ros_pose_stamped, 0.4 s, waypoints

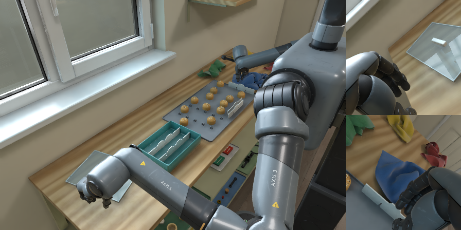R 492 -513 108, 0 -1 -100, 13 -99 1, 14, tips 17 32 123, 25 62 125, 6 62 124, -13 40 67. L 399 539 168, 0 0 -100, -100 0 0, 29, tips 17 -24 123, 26 -70 125, 6 -70 124, -13 -40 67. Base. Camera -57 740 801, 52 -62 -59, -77 -64 -1
right_pose: {position: {x: 0.4924, y: -0.5133, z: 0.1076}, orientation: {x: 0.998, y: 0.064, z: -0.001, w: 0.005}}
right_gripper: {position: 0.0141}
right_thumb: {thumb_x: 0.0166, thumb_y: 0.0317, thumb_z: 0.1233}
right_index: {index_x: 0.0249, index_y: 0.0625, index_z: 0.1246}
right_middle: {middle_x: 0.0056, middle_y: 0.0621, middle_z: 0.1241}
right_ring: {ring_x: -0.0131, ring_y: 0.0400, ring_z: 0.0667}
left_pose: {position: {x: 0.3993, y: 0.5395, z: 0.1683}, orientation: {x: 0.707, y: -0.707, z: 0.000, w: 0.000}}
left_gripper: {position: 0.0291}
left_thumb: {thumb_x: 0.0170, thumb_y: -0.0242, thumb_z: 0.1233}
left_index: {index_x: 0.0256, index_y: -0.0700, index_z: 0.1248}
left_middle: {middle_x: 0.0056, middle_y: -0.0697, middle_z: 0.1243}
left_ring: {ring_x: -0.0131, ring_y: -0.0404, ring_z: 0.0670}
base: {forward: 0.0000, left: 0.0000, turn_left: 0.000}

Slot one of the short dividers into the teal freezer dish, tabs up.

right_pose: {position: {x: 0.4944, y: -0.5574, z: 0.0891}, orientation: {x: 1.000, y: 0.007, z: -0.002, w: 0.002}}
right_gripper: {position: 0.0139}
right_thumb: {thumb_x: 0.0167, thumb_y: 0.0315, thumb_z: 0.1234}
right_index: {index_x: 0.0253, index_y: 0.0625, index_z: 0.1246}
right_middle: {middle_x: 0.0056, middle_y: 0.0622, middle_z: 0.1240}
right_ring: {ring_x: -0.0131, ring_y: 0.0406, ring_z: 0.0664}
left_pose: {position: {x: 0.3994, y: 0.5397, z: 0.1680}, orientation: {x: 0.707, y: -0.707, z: 0.000, w: 0.000}}
left_gripper: {position: 0.0293}
left_thumb: {thumb_x: 0.0171, thumb_y: -0.0240, thumb_z: 0.1233}
left_index: {index_x: 0.0255, index_y: -0.0699, index_z: 0.1241}
left_middle: {middle_x: 0.0056, middle_y: -0.0695, middle_z: 0.1244}
left_ring: {ring_x: -0.0131, ring_y: -0.0404, ring_z: 0.0671}
